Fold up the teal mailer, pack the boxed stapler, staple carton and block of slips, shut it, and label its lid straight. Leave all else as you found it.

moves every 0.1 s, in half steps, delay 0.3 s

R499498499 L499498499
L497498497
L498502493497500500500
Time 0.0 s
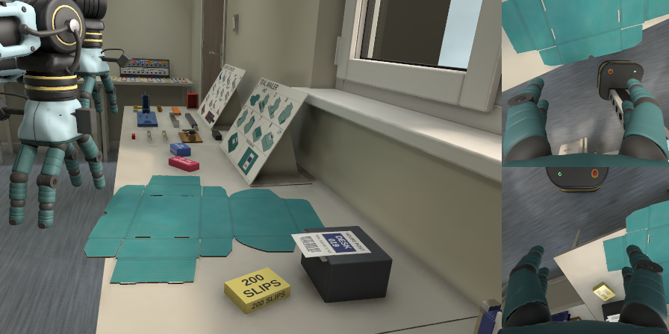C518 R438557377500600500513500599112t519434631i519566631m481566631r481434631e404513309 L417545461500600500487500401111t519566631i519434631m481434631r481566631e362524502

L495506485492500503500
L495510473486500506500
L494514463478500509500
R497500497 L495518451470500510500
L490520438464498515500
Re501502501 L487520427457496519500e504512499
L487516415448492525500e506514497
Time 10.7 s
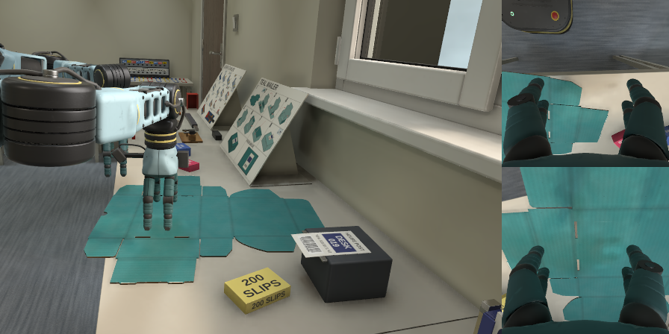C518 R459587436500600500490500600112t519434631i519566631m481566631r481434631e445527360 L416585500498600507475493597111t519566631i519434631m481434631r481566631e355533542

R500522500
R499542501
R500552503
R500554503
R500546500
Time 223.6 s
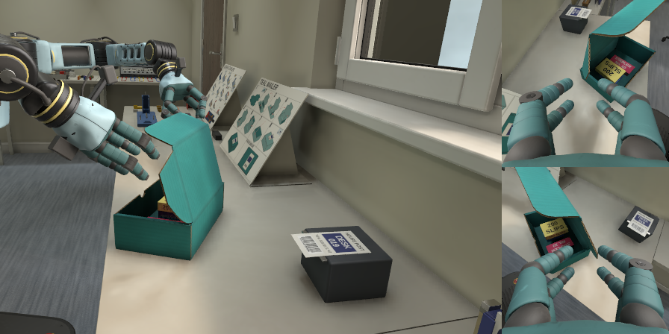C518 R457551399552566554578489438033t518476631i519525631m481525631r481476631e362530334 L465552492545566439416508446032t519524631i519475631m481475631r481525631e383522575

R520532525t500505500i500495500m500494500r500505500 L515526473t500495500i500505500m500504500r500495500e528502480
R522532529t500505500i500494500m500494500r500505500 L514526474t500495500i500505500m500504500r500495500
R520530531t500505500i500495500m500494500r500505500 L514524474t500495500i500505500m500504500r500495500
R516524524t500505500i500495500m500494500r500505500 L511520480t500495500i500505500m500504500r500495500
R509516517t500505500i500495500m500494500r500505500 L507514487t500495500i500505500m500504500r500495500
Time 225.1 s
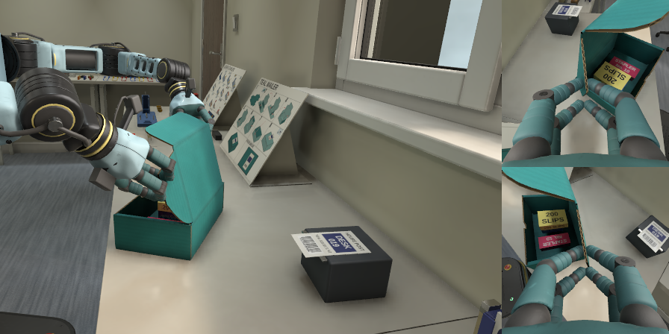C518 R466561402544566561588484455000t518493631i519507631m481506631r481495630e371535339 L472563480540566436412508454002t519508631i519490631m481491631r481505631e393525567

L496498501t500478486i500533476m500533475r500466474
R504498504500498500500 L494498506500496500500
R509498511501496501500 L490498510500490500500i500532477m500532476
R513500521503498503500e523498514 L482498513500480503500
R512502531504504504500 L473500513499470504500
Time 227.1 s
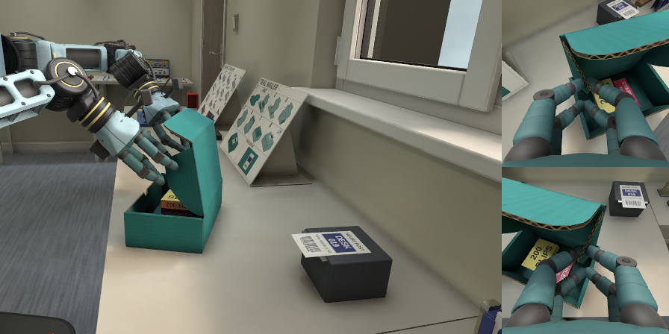C518 R464562424571568517524499403000t520494630i519507630m481505631r481495630e385537350 L467562472568569473462501408000t520506630i519492630m481494630r481504631e402523559

hold
Lt498478486i501533477
Li501533477
R497500503499492499500 L496498496501508499500i502533477
R494500497499482499500i501467477 L494500503500516497500i502533477
R490504490499468499500i501467477 L493502513501530496500i502533477
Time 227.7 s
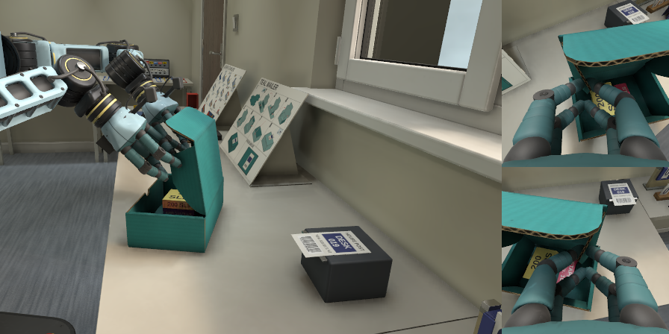C518 R465562426573568508512500401000t520494630i519507630m481505631r481495630e389537354 L467561471569569478470500405000t520506630i519492630m481494630r481504631e404522555

R485506480497454497500i502467477 L491504524501542496500i502533477
R484508471497444497500i502467478 L489506534504554496500i502533477
R484508459496438496500i502468478 L491506544504560496500i502533477
R491506452496436496500i502468478 L500504550503564494500t498478486i502533478
R502502446496436493500i502468478 L512500554501564493500i502532478
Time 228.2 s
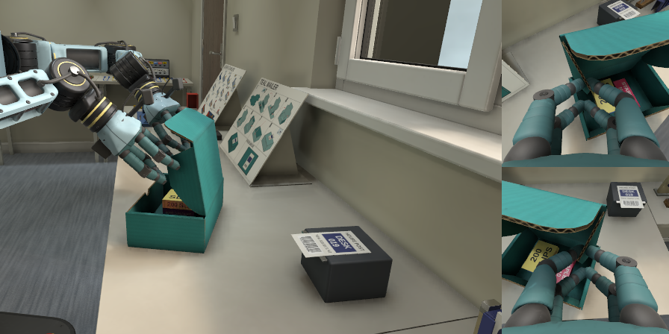C518 R463562423571568519528498404000t520494630i519507630m481505631r481495630e385536350 L466562473567568469457502410000t520506630i519492630m481494630r481504631e401523560

R510498449496444493500i502469479 L521496551503558491500i503532478
R515494456497454492500i502469479 L523494542503546491500i503531479e482496516
R512494470497468494500i503469479 L519494527501532493500i503531479e494496506
Ri503469479 Li503532478
R501498493499492499500i503469479 L503496506i503532478
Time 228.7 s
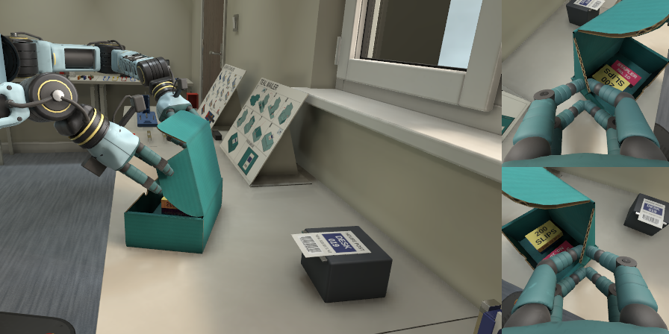C518 R463563414560566545565494424000t519494630i519507629m481505631r481495630e373534340 L468563483551567446424506435000t519506630i519493629m481494630r481504631e390523570

Ri503469479 L499496501500504500500i503532478
Ri503469479 Li503532478
Ri503469479 L497498500i503532478
Ri503469479 Li502532478
Ri503469479 Li502532478
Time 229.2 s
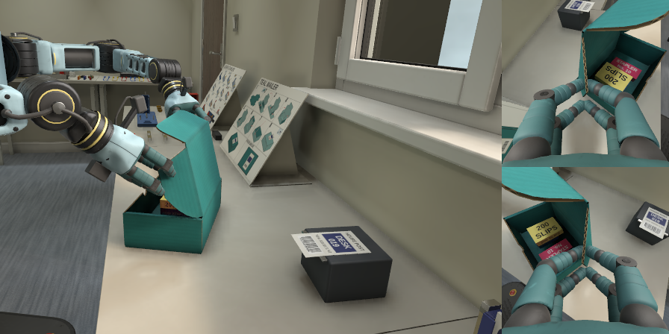C518 R464563412556566551572491432000t519494630i519507629m481505631r481495630e372534339 L470563486547566441418508444000t518506629i519493630m481494630r481504631e388523571

Ri503469479 Li502532478
Ri503469479 Li502532478
R497502500i503469479 Li502532478
Ri503469479 Li502532478
Ri503469479 Li502532478
Ri503469479 Li502532478
Ri503469479 Li502532478
Ri503469479 Li502532478
Rt499518490i502476486m500473482r500525484 Lt500483491i502525485m500526483r500474482
Rt500506497i501491496m500490495r500509495 Lt500494497i501509496m500509495r500490495
Rt500499500i500501500m500501500r500499500 Lt500501500i500499500m500499500r500501500
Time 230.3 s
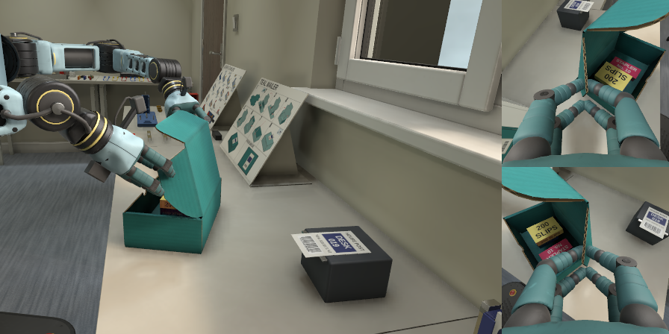C518 R464563412556565551572491432000t518494630i519507630m481505631r481495630e371534339 L469563486546566441417508444000t518506629i519493630m481494630r481504631e388523571

Rt500497500i500503500m500503500r500497500 Lt500503500i500497500m500497500r500503500
Rt500495500i500505500m500505500r500496500 Lt500505500i500496500m500496500r500505500
Rt500483500i500518501m500517500r500484501 Lt500518500i500482500m500484500r500519500
Rt500479500i500521501m500521500r500480501 Lt500520501i500480501m500481500r500522500
Rt500485501i500515501 Li500485501
Rt500494500r500490500
Lm500496500
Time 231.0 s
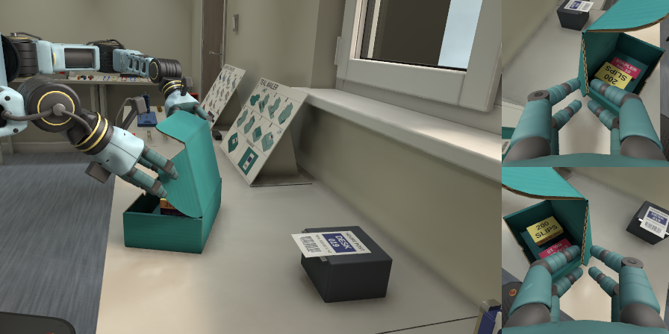C518 R464563412556566551572492432021t519481631i519518631m481516631r481485631e371534339 L470563485546566441417508444021t518519630i519482631m481483631r481515631e388523571

hold
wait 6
R497496497 L496498501
R493492496 L494492506
R483478486 L485480516
R471466478 L478466526
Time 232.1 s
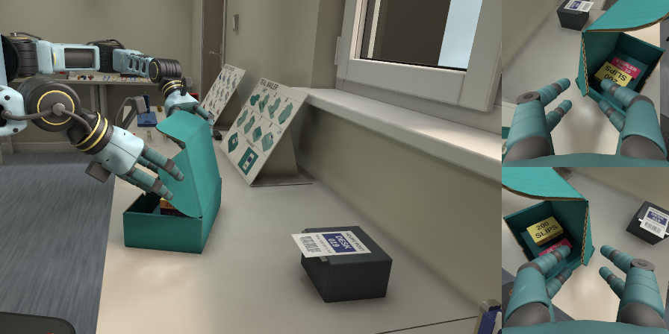C518 R464563412556566551572492432041t519471631i519529631m481529631r481471631e371534339 L469562486546566441417508444042t518529631i519471631m481471631r481529631e388523571

R461452468 L470454537
R457448464 L467448543
R461452468 L470452540
R468462475 L475464532500500500500
R481476485 L485478519
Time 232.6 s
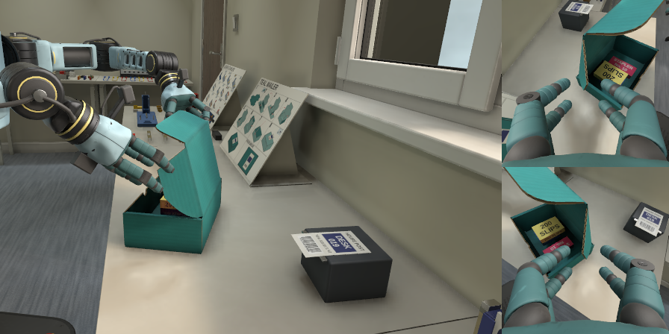C518 R460558408556566551572491431041t519471631i519529631m481529631r481471631e368532336 L466557490546566441417508444042t518529631i519471631m481471631r481529631e384522574

hold
hold
hold
hold
hold
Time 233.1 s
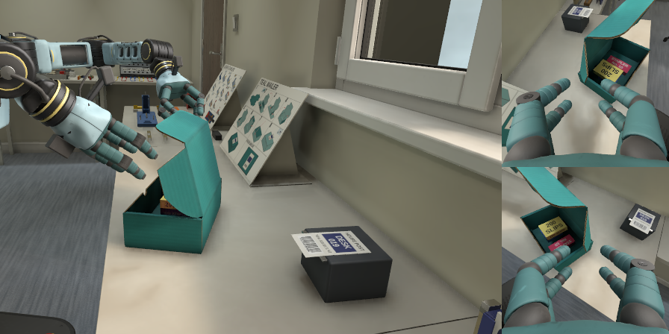C518 R455551404556566551572492432041t519471631i519529631m481529631r481471631e361529334 L462551495547566441417508444042t518529631i519471631m481471631r481529631e378521577

R503500494499490499500 L506498503501510499500
R511500488497476497500 L514500505503524497500
R524504484493458493500e530504512 L527504509507542490500
R535506481488442489500 L538506509511558486500
R542510488481434482500 L544512503515568478500
R545512496478428476500 L547512495516572474500
R547514503474428472500 L545516488521572470500e572506445
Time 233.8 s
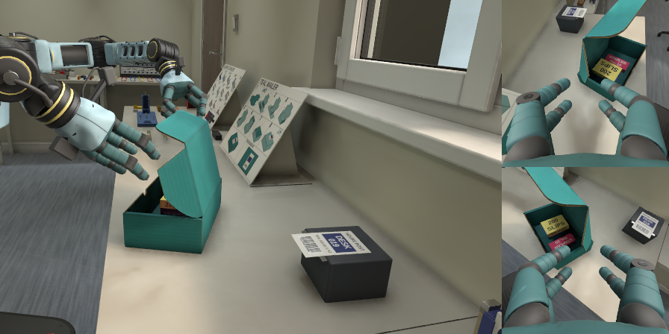C518 R456552402551566556579490440041t519471631i519529631m481529631r481471631e363529334 L464551496541566437412510454042t518529631i519471631m481471631r481529631e380521576

R547516506473428471500 L545516485521572467500e575500436
R547516509473428471500 L545516482522572466500
R545518510473430471500 L543516481521572467500
R543514516475436474500 L539514477521564470500
R536514523478444476500 L532512470518556473500
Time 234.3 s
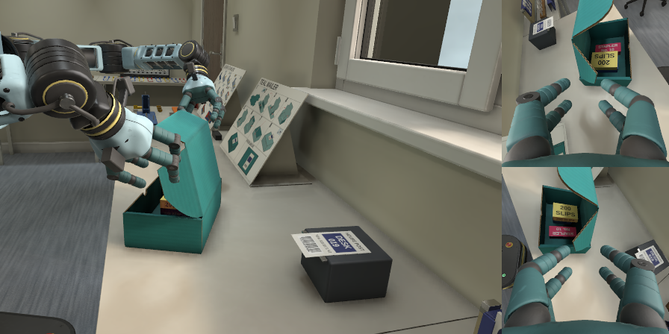C518 R466555401530569566595470487041t519471631i519529631m481529631r481471631e377532342 L474555495519569431404529503042t518529631i519471631m481471631r481529631e394523567

R526508539483462483500 L519506457514538480500
R515504551488478489500 L507504446508522489500
R507500559494490494500 L496502441
R501500562 L492500439
R495500559 L486500442
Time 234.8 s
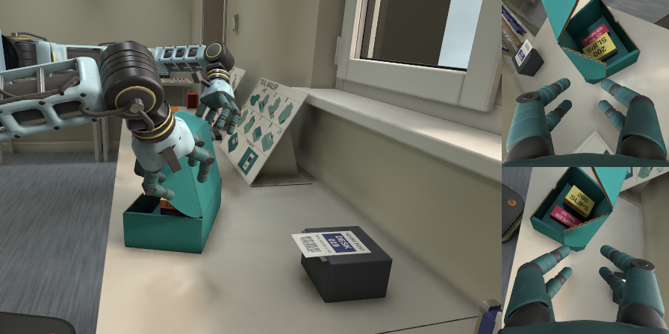C518 R474558405514576564583456534041t519471631i519529631m481529631r481471631e392531356 L481558490503576435423544547042t518529631i519471631m481471631r481529631e407523551

R490502554e509498511 L481502448
R478508543 L471508461499500499500
R469512532 L464512474t501499501e492500517
R458518521t500500501 L456518488
R454524514 L452522495
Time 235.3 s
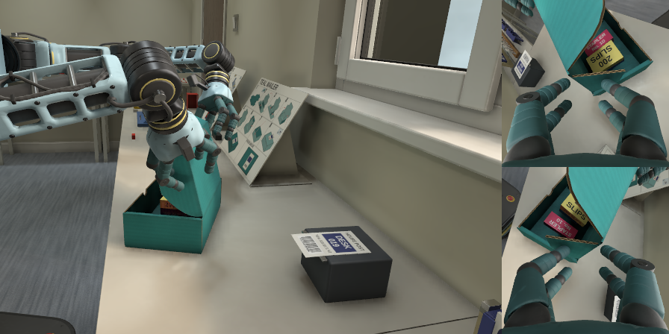C518 R475559417513577562581455539042t519471631i519529631m481529631r481471631e396531361 L480558478503577437426544551042t518530631i519471631m481471631r481529631e410523546

R451530508 L451530502
R453534505 L453534502
R459538502 L458538504t500499499
R463542501 L462542505
R470544496 L470544508
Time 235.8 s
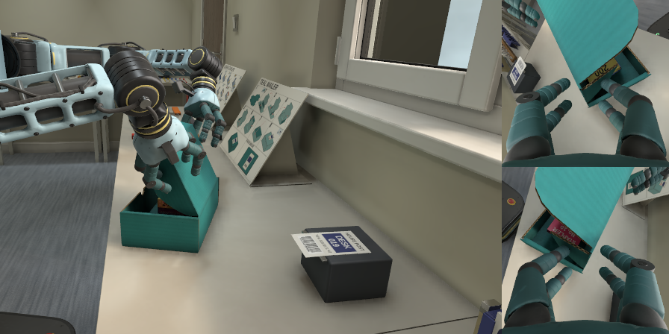C518 R468563422513577562581455538042t518471632i519529631m481529631r481471631e391533356 L472562475503577436427545551042t519529632i519471631m481471631r481529631e406524552

R477544492t500500499 L480544512
R487538490 L489538512i500502499
R493528490i500498500 L496528510i500503499
R497518494i500497500 L497518506i500504499
Ri500496499 Lt500500501i500504500
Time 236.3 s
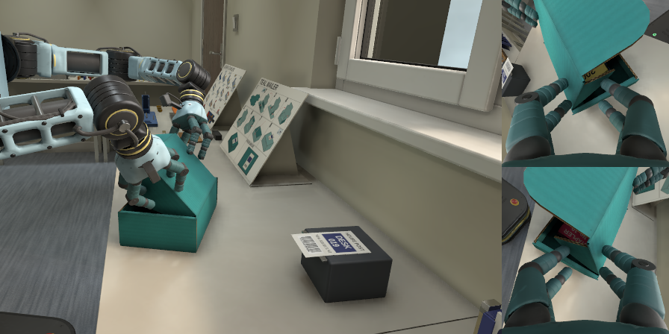C518 R461571421513577562581455538044t518471632i519531631m481529631r481471631e386537351 L465571476503577436427545551044t519529631i519469631m481471631r481529631e402528558

Li500504500
Ri500496499 Li500504500m500501500
Lt500499500i500504500
Ri500496500 Lt500499499
R499496496t500502500i500495499m500496499r500505499 Li500504500
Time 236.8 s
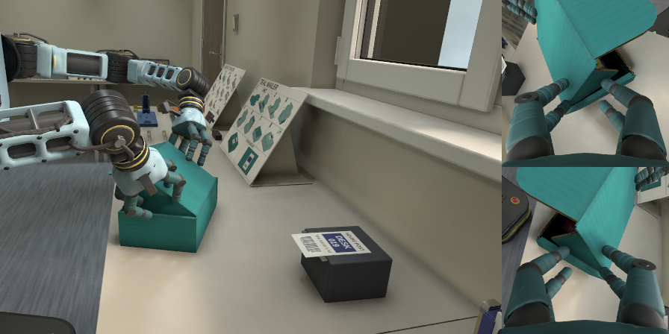C518 R460575420513577562581455538044t518470631i519530631m481529631r481471631e385539350 L465575477503577436427545551043t519530632i519470631m481470631r481529631e401529558

R497492489t500506499i500491498m500490498r500510498
R495486476t500505499m500491498
R494478461t500499501i500500501m500502501r500497501
R489464454t500497501 Li500504499
R485448455 Lt500498500
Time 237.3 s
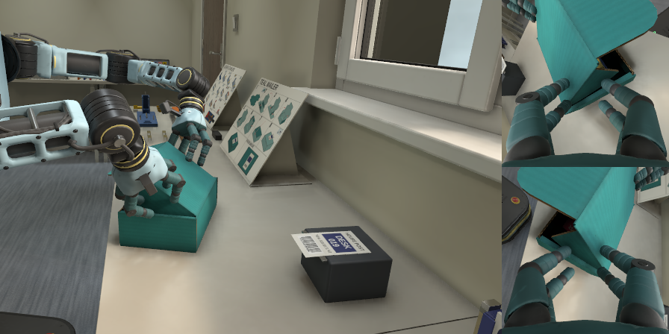C518 R460574419513577562581455538036t518474630i519527630m481524630r481477630e385539350 L465575477503577436427545551043t519530631i519470631m481471631r481529631e401529558

R485450466500502500500r500497500 Lm500501500
Ri500501500 Li500504499
hold
hold
Li500505500
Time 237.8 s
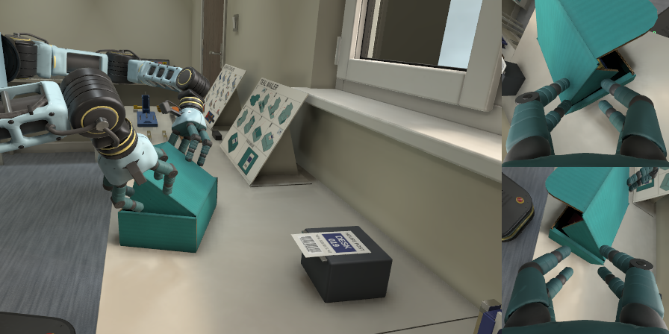C518 R458567411514577562581455538039t518472631i519528631m481527631r481473631e381536346 L465575477503577436427545551042t519529631i519471631m481471631r481529631e401529558

R487484507489512503500
R468450519469536509500
R452428529452556515500
R450430538447564515500
R457446539451562514500
R463460539454560514500
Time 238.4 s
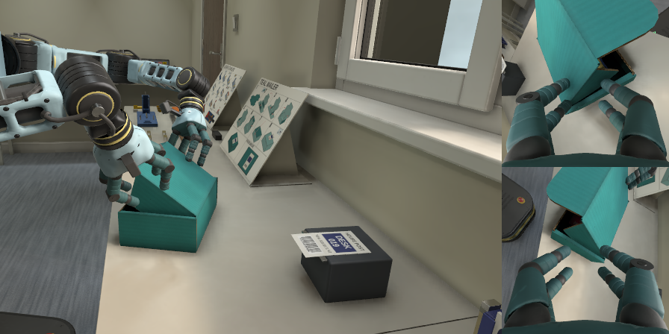C518 R456564411516581557584459535040t518472631i519528631m481527631r481472631e381533345 L465575477503577436426545551041t519529631i519471631m481471631r481529631e401529558

R468466542458556512500
R473472551462548511500 Lm500501501
R480480567470538508500
R489492586480524506500 Lt500499500
R499502602e550478592
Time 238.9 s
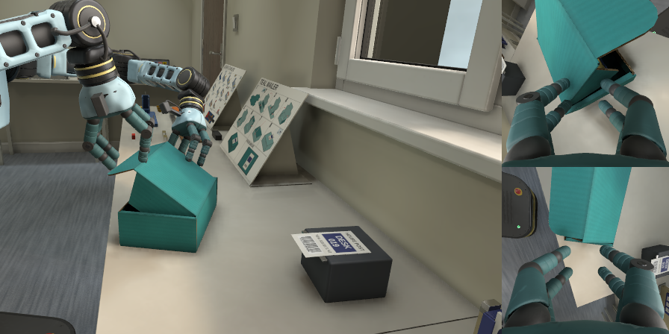C518 R448553418522596516597476506040t518472631i519528631m481527631r481472631e389522352 L465575477503577436426545551041t519529631i519471631m481471631r481529631e401529558

R505510610 Li500504499
R505518607 Lm500500499
R505528593
R504538573501500499500
R502544549
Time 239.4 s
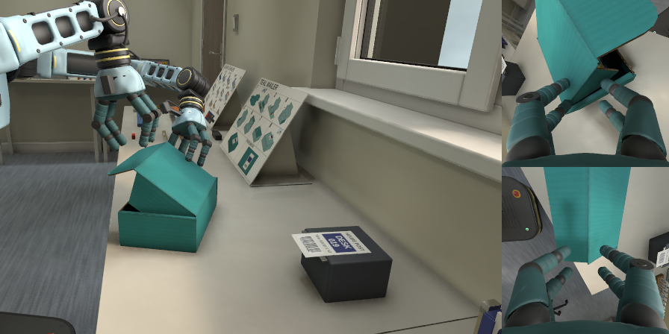C518 R446551435520598498598480492040t518472631i519528631m481527631r481472631e401516370 L465575477503577436427545551041t519529631i519471631m481471632r481529631e401529558

R502542530
R499534513 Lt500500499i500505499
R499522504
R497512500
Lt500500501
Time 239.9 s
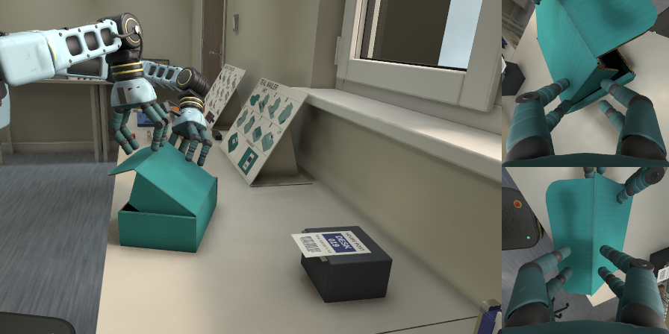C518 R447559450520598498598480492040t518472631i519528631m481527631r481472631e405518383 L465575477503577436426545551041t519529631i519471631m481471631r481529631e402529558

hold
hold
Lt500499500
hold
hold
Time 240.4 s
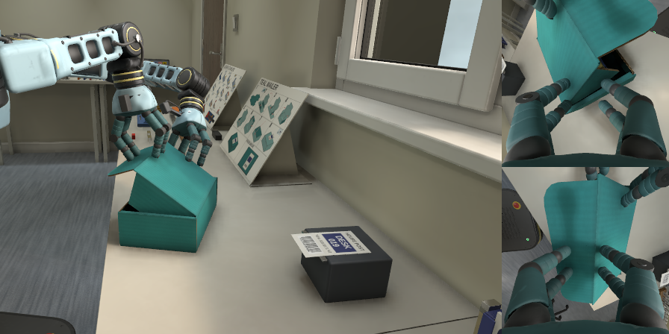C518 R447562451520598498598480492040t518472631i519528631m481527631r481472631e405519383 L465575477503577436426545551041t518529631i519471631m481471631r481529631e401529558

hold
hold
R499498496
Li500504500
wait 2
L502494510
R497500500 L507486521
L520476534
L536468537i500501499
R499500499500500497500 L557458527500498500500i500498500
